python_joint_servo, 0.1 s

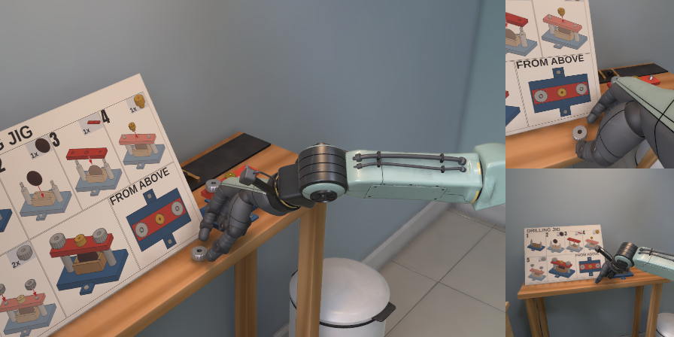R joints 20 3 92 -34 -58 97, 586 -275 31, 56 -6 -83, -11 -99 0, 21, tips 19 28 149, 20 84 150, 8 52 89, -13 49 80. Torso joints 712. Base. Camera 945 727 801, -34 -79 -51, -92 40 0
arm.servo_j([0.349, 0.048, 1.600, -0.598, -1.020, 1.694])
arm.gripper.move(0.021)
arm.move_thumb(0.019, 0.028, 0.149)
arm.move_index(0.020, 0.084, 0.150)
arm.move_middle(0.008, 0.052, 0.089)
arm.move_ring(-0.013, 0.049, 0.080)
torso.move(0.712)
base.move(0.000, 0.000, 0.000)

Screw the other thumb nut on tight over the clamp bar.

arm.servo_j([0.339, 0.076, 1.530, -0.625, -0.991, 1.732])
arm.move_thumb(0.019, 0.029, 0.149)
arm.move_ring(-0.013, 0.048, 0.079)
